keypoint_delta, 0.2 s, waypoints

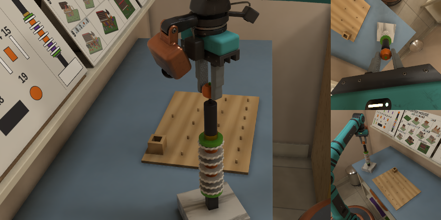R 59 390 708, 0 100 0, 58 0 -81, 30. Camera 1564, -4 52 85, 100 7 0

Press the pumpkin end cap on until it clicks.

R500505501505501492494501508
